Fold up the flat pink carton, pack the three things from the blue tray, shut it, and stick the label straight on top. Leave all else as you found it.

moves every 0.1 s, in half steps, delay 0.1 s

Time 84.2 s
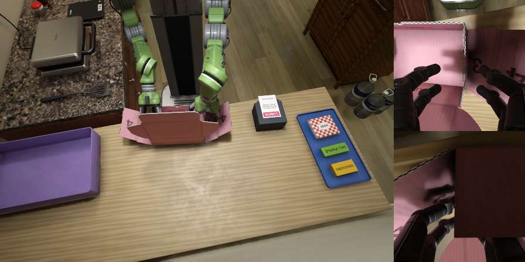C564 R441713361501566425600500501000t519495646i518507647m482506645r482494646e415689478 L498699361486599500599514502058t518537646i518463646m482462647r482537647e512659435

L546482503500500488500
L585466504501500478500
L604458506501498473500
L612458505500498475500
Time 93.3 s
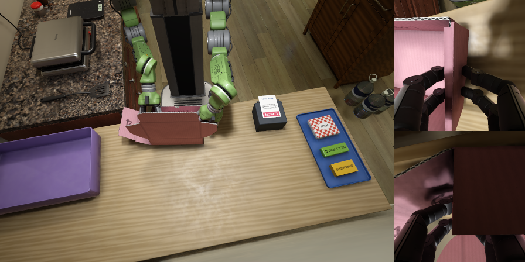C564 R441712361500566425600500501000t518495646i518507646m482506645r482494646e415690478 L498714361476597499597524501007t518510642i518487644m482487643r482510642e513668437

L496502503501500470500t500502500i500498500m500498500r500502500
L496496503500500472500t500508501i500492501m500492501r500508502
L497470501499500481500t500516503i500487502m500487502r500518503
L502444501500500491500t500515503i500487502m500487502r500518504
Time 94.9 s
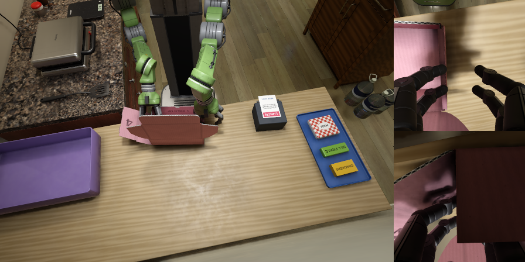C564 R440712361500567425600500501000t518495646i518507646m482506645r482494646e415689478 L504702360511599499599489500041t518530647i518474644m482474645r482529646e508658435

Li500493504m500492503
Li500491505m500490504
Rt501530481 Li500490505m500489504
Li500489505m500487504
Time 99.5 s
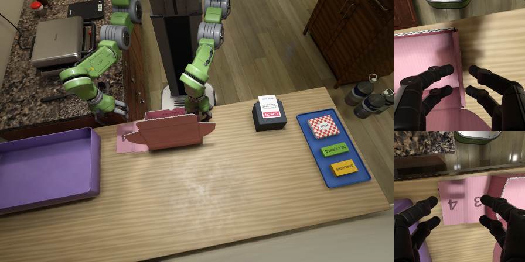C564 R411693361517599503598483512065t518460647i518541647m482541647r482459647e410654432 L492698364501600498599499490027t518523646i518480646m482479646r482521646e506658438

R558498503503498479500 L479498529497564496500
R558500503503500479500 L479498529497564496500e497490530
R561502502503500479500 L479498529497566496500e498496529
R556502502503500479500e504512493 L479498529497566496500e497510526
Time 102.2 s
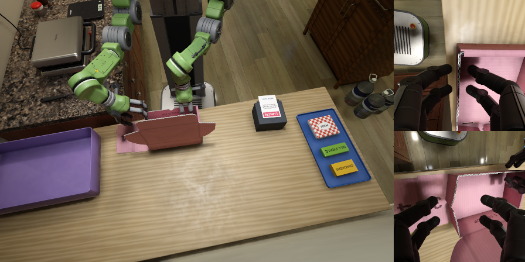C564 R430693361540592506591460513065t518460647i518541647m482541647r482459647e412655432 L479709379501599490514490401022t518519647i518481647m482481647r482519647e506668455

Lt500495500i500505500m500505500r500494500
Lt500495500i500505500m500505500r500494500
Lt500495500i500505500m500505500r500494500
Lt500495500i500505500m500505500r500494500
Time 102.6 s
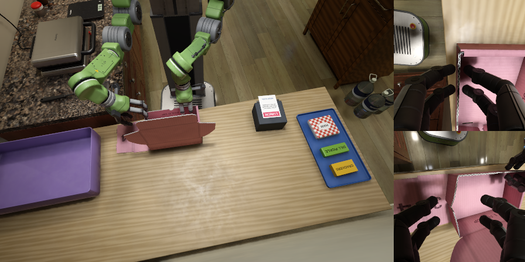C564 R430693361540592506591460513065t518460647i518541647m482541647r482459647e412655432 L479709379501599490514490401008t518512647i518488647m482488647r482511647e506668455

Lt500495500i500505500m500505500r500494500
Lt500495500i500506500m500505500r500495500
Lt500495500i500506500m500503500r500498500
Lt500489494i500518491m500518491r500481490
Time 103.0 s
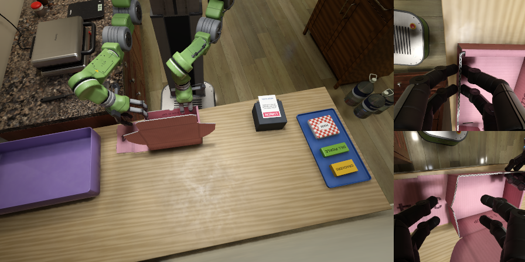C564 R430693361540592506591460513065t518460647i518541647m482541647r482459647e412655432 L479709379501599490514490401000t518507647i518491648m482491647r482507648e506668455

R503500504500502500500 Lt500477485i500534476m500535477r500465475
R507502508500504500500 L505498503500502500500t500468476i500545462m500545463r500455461
R511502513501506498500 L511496504500504500500i500543464m500543465e504492505
R514502517501506498500 L516496504500506500500t500470478r500457463
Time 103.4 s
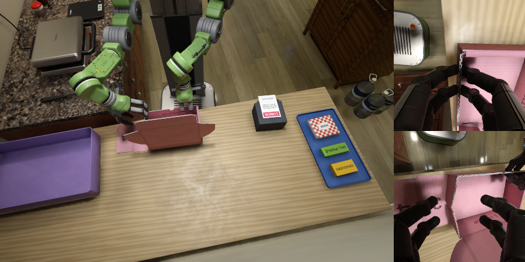C564 R431694362540591505591459511065t518460647i518541647m482541647r482459647e412656433 L480709379501599490513490401000t518505646i518493646m482493646r482505646e506668455

R514506517498506499500 L518498505500508500500r500457464
R514506517498506499500 L518500505499508502500
R514504517501506498500 L516502504497508501500
R514504517501506498500 L514504503498508499500
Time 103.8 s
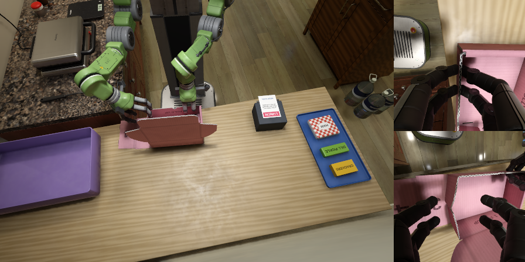C564 R434695365541591503591459507065t518460647i518541647m482541647r482459647e413659437 L483709380500599490507490401000t518505645i518493646m482493646r482505646e507667457

R514506517501506498500 L512504502500506500500
R509504509500504500500 L508502502
hold
hold
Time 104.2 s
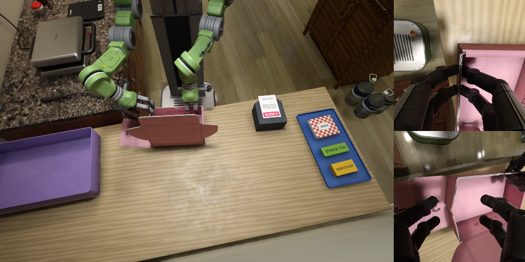C564 R436696367542591502591458503065t518460647i518541647m482541647r482459647e414662440 L485710380500599489504489401000t518505645i518493646m482493646r482505646e508667458

R501498503
R504504505
R514532515500500496500
R528558523499500493500
R542550510
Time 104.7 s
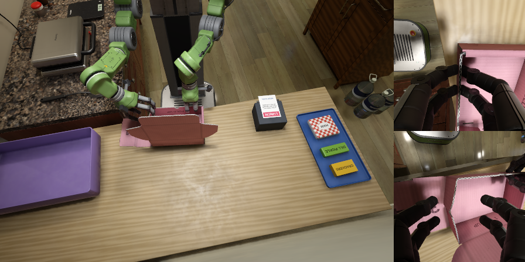C564 R437699368543590502590457503065t518460647i518541647m482541647r482459647e414664441 L485710380500599490504490401000t518505645i518493646m482493646r482505646e508667458

R551526492
R554508478
R556502479
R558498491
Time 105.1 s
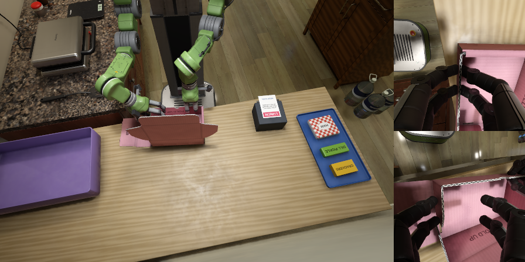C564 R447706367544590502589455504065t518459647i518541647m482541647r482459647e417669441 L485710380500599489504490401000t518505645i518493646m482493646r482505646e508667458

R557496505
R553498520
R545498530t501500499
R527500525
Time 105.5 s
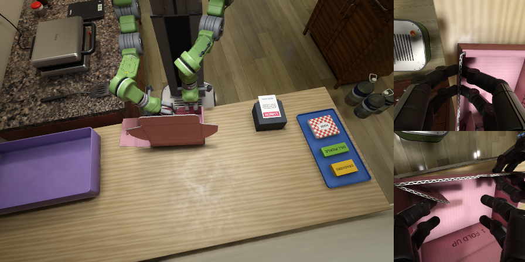C564 R459706367544590502590456504066t518459647i518541647m482541647r482459647e421671440 L485710380500599490504490401000t518505645i518493646m482493646r482505646e508667458

R511494509
R500472496t500501500
R492450489501500503500
R475444488
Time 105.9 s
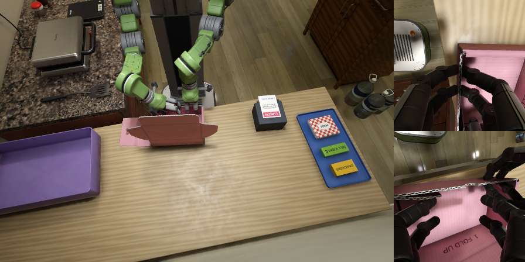C564 R463704370545590502589455504066t519458646i518541647m482541647r482459647e422671441 L485710380500599490504490401000t518505645i518493646m482493646r482505646e508667458

R454454488500500504500
R428474489
R406490491
R396496492
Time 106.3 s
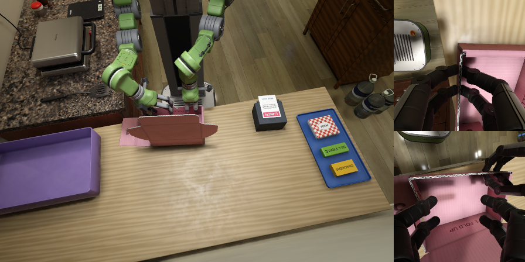C564 R453695367542591501591458504065t519459646i518541647m482541647r482459647e419664438 L485710380500599490504490401000t518505645i518493646m482493646r482505646e508667458

R395496491
R396500492e465470492 Le500504500
R398504493
R400514494501500498500
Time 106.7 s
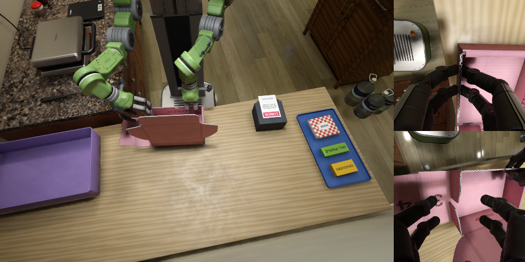C564 R428694364543590502590457504065t519459646i518541647m482541647r482459647e410658437 L485710380500599490504490401000t518505645i518493646m482493646r482505646e508667458

R403528496500500496500 L501498503
R416546499500500496500 L501484503
R434562499499500493500 L501466503
R467574502499500493500 L502456501
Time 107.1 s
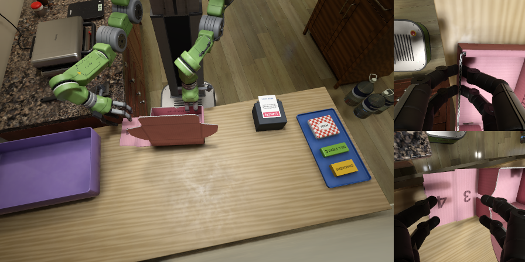C564 R408702363546589502588454503065t519459646i518541647m482541647r482459647e402660434 L485708380500599490504490401000t518505645i518493646m482493646r482505646e508666458

R500574504498502495500 L501458503
R529548505 L502472501
R546516503
R551498503 L503496502
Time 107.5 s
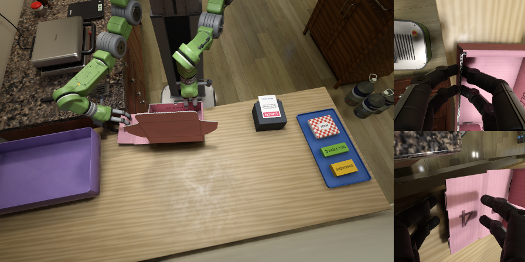C564 R408715363550586502586450503065t519459646i518541647m482541647r482459647e402666435 L485701380500599490504490401000t518505645i518493646m482493646r482505646e508663457

R548498504500500500500 L503502504
R530498503 L501518503
R514498503 L499534502
R517490503 L499542502
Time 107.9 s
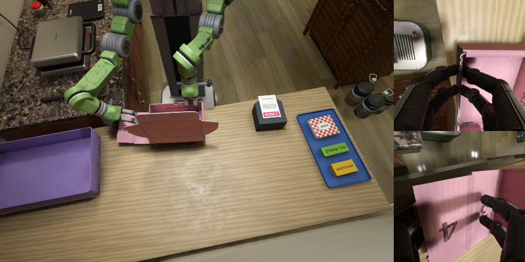C564 R417715364550587502587450503065t519459646i518541647m482541647r482459647e406668437 L485704380500599490504490401000t518505645i518493646m482493646r482505646e508665457

R531478502 L502540501
R538460498 L502524501
R539442496501500503500t499500501 L503508504
R542438494501500507500 L503506504
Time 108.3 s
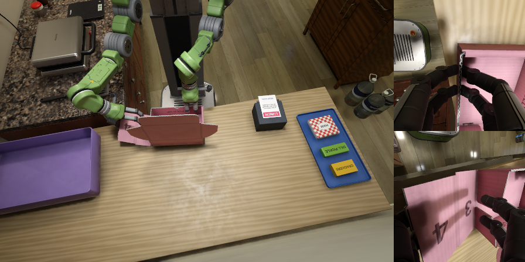C564 R422710363550587502587450503065t519459646i518541647m482541647r482459647e408667437 L485710380500599490504490401000t518505645i518493646m482493645r482505646e508668458

R548440492500500509500
R555446492500500509500 Lt501470479m500542467
R561452493500498509500
R567462499501500507500
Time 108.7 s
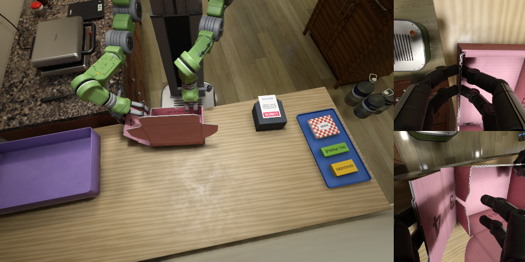C564 R433697362544590501590456503066t518458647i518541647m482541647r482459647e413661434 L485710380500599489504489401000t518505645i518493646m482493645r482505646e508668458

R572472502500500504500t500501499
R574482503t501501499
R570492502
R545498505500500500500
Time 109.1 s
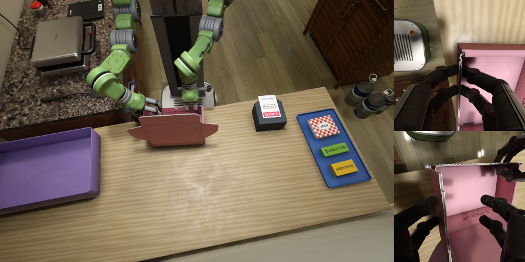C564 R446692361540591501591459503066t518458647i518541647m482541647r482458647e418661433 L485710380500599489504489401000t519505645i518493646m482493645r482505646e508668458

R517498510498500499500r500503500
R498500540489500499500t500505500i500495500m500495500r500506500 L501506503500502500500
R489500576480500498500t500508500i500490499m500490499r500511499
R485500597476500498500r500509499
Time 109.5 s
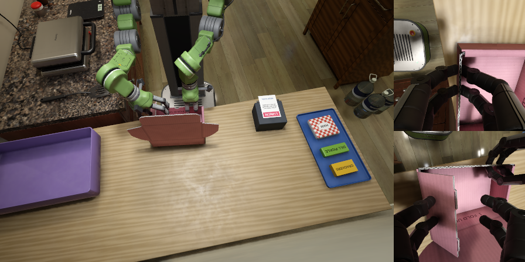C564 R451692366540592496592460506065t519458646i518539647m482539647r482459647e419666443 L485710380500599489504489401000t519505645i518493646m482493645r482505646e508668458

R485500600476500498500t500508499i500491499m500491499r500508499
R485500597478500499500t500508499i500493499m500493499r500507499 L501502503
R487500589480498498500t500498500i500507501m500507501r500498501
R491500557488498498500t500493501i500512501m500512501r500493501 L500500500
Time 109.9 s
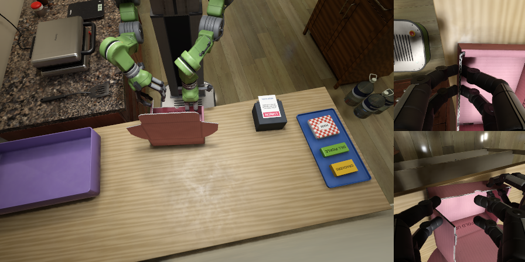C564 R448691384541589481591461512047t519466646i518529646m482529645r482465646e417673463 L485710380500599489503489401000t519505645i518494646m482493645r482505646e508668458

R496500523496500500500
Rr500495500
hold
L501500503
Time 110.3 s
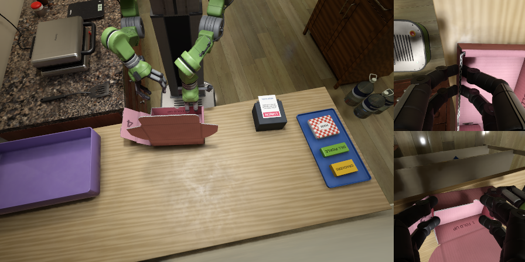C564 R447691391541588476591461514064t519460647i518540647m482540647r482459647e416675472 L485710380500599489503489401000t519505645i518493646m482493645r482505646e508668458

hold
hold
R498500503
hold
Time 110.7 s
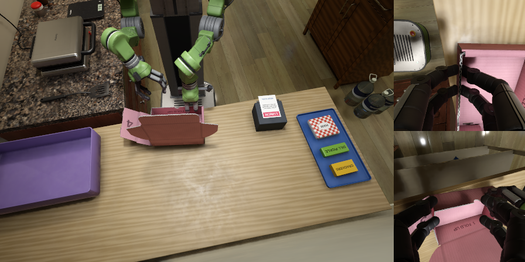C564 R447691391541588476591461514065t519459647i518541647m482541646r482459647e416675472 L485710380500599489503489401000t519505645i518493646m482493645r482505646e508668458

hold
hold
R457494474511502522500i500499500m500499500r500501500
R416488446519506543500t500508499i500488499m500488499r500512499
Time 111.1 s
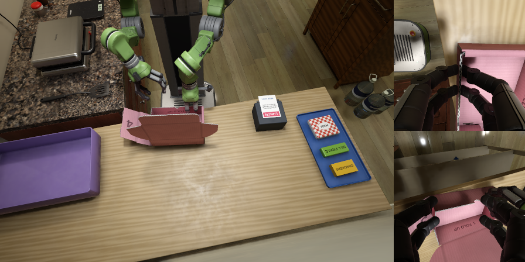C564 R446692391540589477592463514065t519459647i518541647m482541646r482459647e416675472 L485710380500599489503489401000t519505645i518493646m482493645r482505646e508668458

R401482435524508550500t500502500i500498500m500498500r500502500
R400482437524508550500t500506499i500492499m500492499r500508499
R400484437521506548500t500499500i500503500m500502500r500498500e504442408 Le500502500
R398490436518506542500i500502500
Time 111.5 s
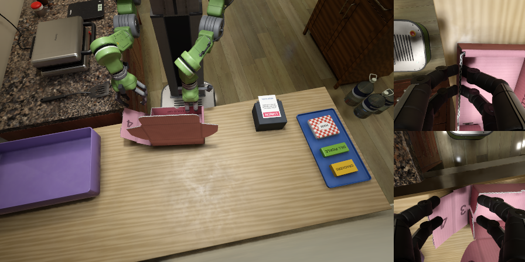C564 R424689377505600493600495505054t519464646i518534646m482534646r482465646e417659454 L485710380500599489503489401000t519505645i518493646m482493645r482505646e508668458

R397498435509504528500m500503501
R397508438504502514500
R407522445
R424534455498500503500e474518456
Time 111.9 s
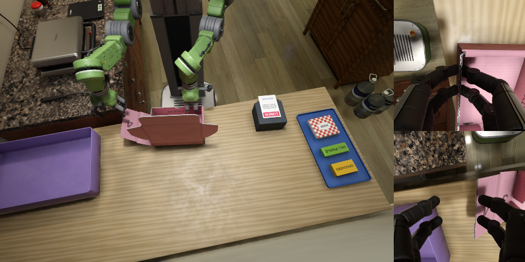C564 R402690363489599501599511503058t519463646i518537646m482537647r482463646e414653437 L485710380500599489503489401000t519505645i518493646m482493645r482505646e508668458

R455550475e484526484
R486560492
R502542501
hold
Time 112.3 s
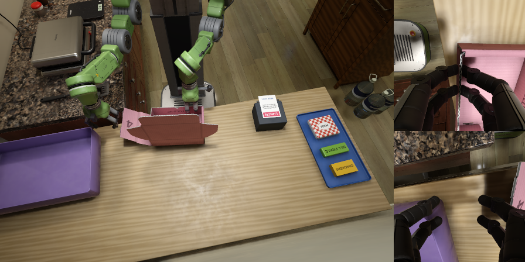C564 R394701358488599501599512503058t519463646i518537646m482537647r482463646e411658432 L485710380500599489503489401000t519505645i518493646m482493645r482505646e508669458

hold
hold
hold
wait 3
R524488502499500502500 L501502503
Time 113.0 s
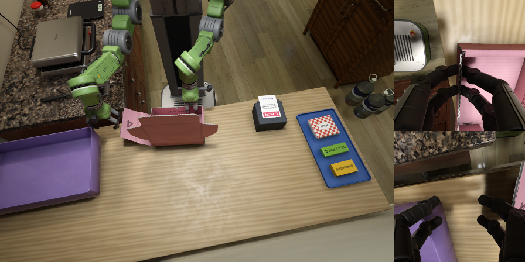C564 R394701358487599500599513503058t519463646i518537646m482537647r482463646e411660432 L485710380500599489503489401000t519505645i518493646m482493645r482505646e508669458

R549476502500500504500 L500504504
R558464503500500509500 L502504505
R559462506500500512500
R560464504501500514500m500503500
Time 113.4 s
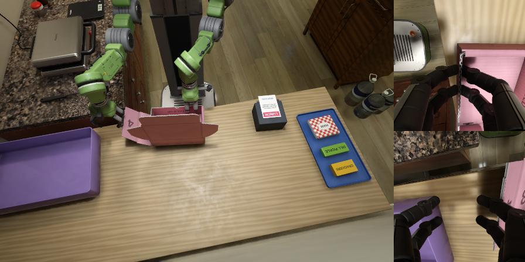C564 R401696358484599499599516503055t519463646i518534646m482535647r482463646e414657433 L485710381500599489504489401000t519505645i518493646m482493645r482505646e508669458

R562468505500500516500i500504501
R564472504500500516500
R567476503500500512500i500504501
R567484503501500507500
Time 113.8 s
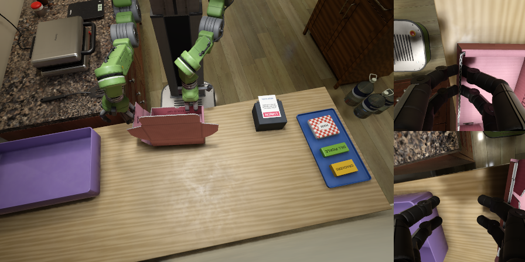C564 R416689359472596499596528503058t519463646i518537647m482537647r482463646e423651432 L485710381500599489504489401000t519505645i518493646m482493645r482505646e508669458

R567494503i500502500
R564508504500500496500m500499500e521494496
R560520504500500488500e514498499 Lt499471479i501543464m501541468r501457464
R552528502500500479500e503506502
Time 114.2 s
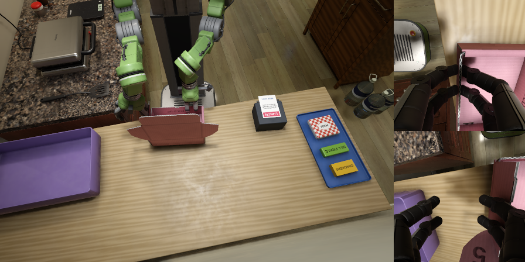C564 R428688359471596499596529503059t519463646i518538647m482537647r482463646e427649432 L485710381500599489504489401000t519505645i518493646m482493645r482505646e508669458

R543532501500500472500i500501499e494516503
R533530502501500466500
R523526504501500462500m500501500
R520524502501500462500
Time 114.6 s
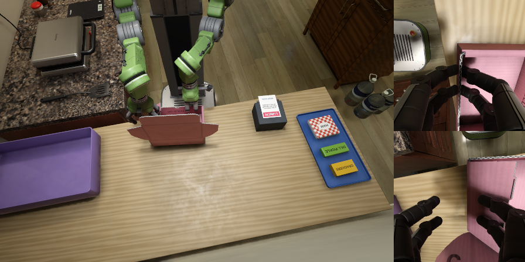C564 R439695360493600500600507503056t519463646i518535646m482535646r482463646e425654432 L485710381500599489504489401000t518505645i518493646m482493645r482505646e508669458

R517522503501500466500m500503500
R512514502501500478500m500504500
Ri500504501
R502500501m500504500
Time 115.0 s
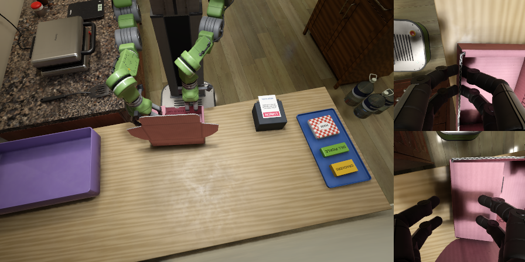C564 R442699360513599501599487503058t519463646i518537646m482535646r482463646e422658432 L485710381500599489504489401000t518505645i518493646m482493645r482505646e508669458

Rm500504501
hold
hold
hold
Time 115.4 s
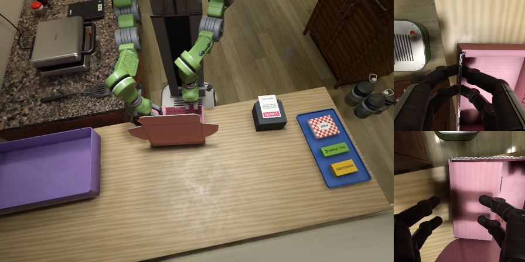C564 R442699360514599501599486503059t519463646i518538647m482538647r482463646e422659432 L485710381500599489504489401000t518505645i518493646m482493645r482505646e508669458

R504510500499498490500t500504500i500497500m500497500r500504500
R506520501500498479500t500505500i500495500m500495500r500505500
R502524501500500475500m500495500
R497524501500500475500t500505500i500495500m500495500r500505500
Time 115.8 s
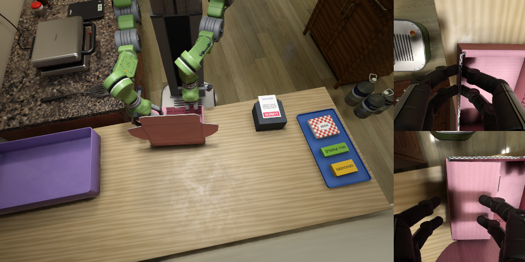C564 R443701360521598501598479504055t519466646i518537647m482536647r482466646e421661433 L485710381500599489504489401000t518505645i518493646m482493645r482505646e508669458

R495524502501500478500t500504500i500495500m500495500r500505500
R495524502501500482500t500505500i500495500m500495500r500505500
R495522502500500484500t500504500i500495500m500495500r500505500e486510504
R495522502501500487500t500504500i500495500m500495500r500505500
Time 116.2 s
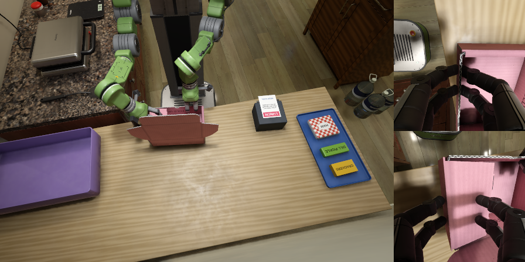C564 R443706360538592502592461504044t519472646i518532647m482532647r482472646e417667434 L485710381500599489504489401000t518505645i518493646m482493645r482505646e508669458

R497520501499500502500t500501500i500498499m500498499r500501500
R501518503498500515500t500505499i500491498m500490498r500507498
R502518501499500522500m500491498
R500518500500500525500
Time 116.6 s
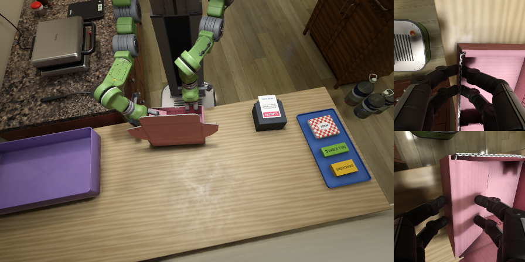C564 R442709360538592502592462504040t519474646i518530646m482530646r482475646e417667434 L485710381500599489504489401000t518505645i518493646m482493645r482505646e508669458

R499514502499500527500
R499510502498500529500
R499508502499500527500t500504500i500493499m500493499r500505500
R497508501499500527500
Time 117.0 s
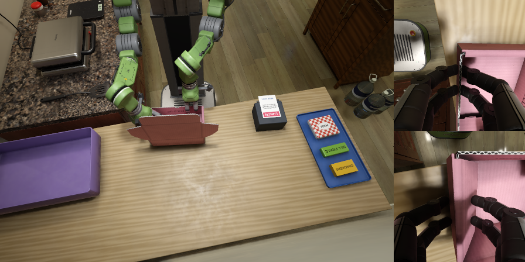C564 R442712360521598501598479504031t519478645i518525645m482525645r482480644e420667434 L485710381500599489504489401000t518505645i518493646m482493645r482505646e508669458

R496508503499500522500r500504500
R495504502499500518500t500504499i500493499m500493499r500505499
R495502502499500513500t500505499i500492499m500492499r500506499
R497500501500500509500t500506498i500491498m500491498r500507498
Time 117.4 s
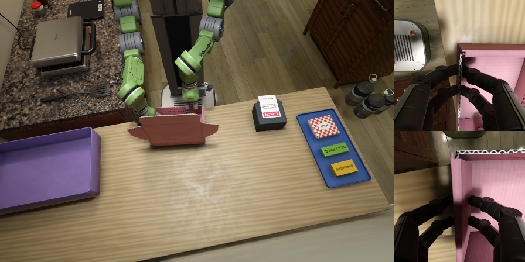C564 R441714360505600500600495504022t519482645i518520645m482520645r482484644e424666434 L485710381500599489504489401000t518505645i518493646m482493645r482505646e508669458

Rt500505499i500490498m500490498r500507498
Rt500504499i500489497m500489497r500509497
R499500502500500500500t500505498i500488496m500488496r500510496 L499498502
Rt500506498i500486496m500487496r500511496
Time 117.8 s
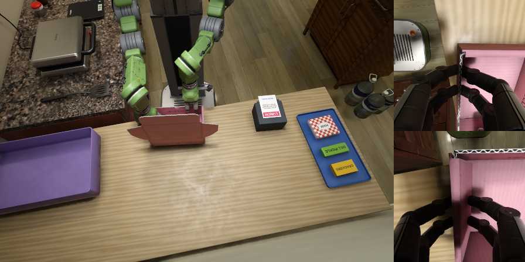C564 R441714360502600500600498504017t519486645i518519645m482519645r482486644e424665434 L485710381500599489504489401000t518505645i518493646m482493645r482505646e508669458

Rt500507497i500486495m500486495r500513495
Rt500508497i500485495m500485495r500514494
Rt500509496i500484494m500484494r500515493
R497500501i500483494m500483494r500517493
R492502502500500504500t500510495i500482493m500482493r500518492 L499502502
R487504502500500509500t500511495i500480492m500481492r500519491 L498504503
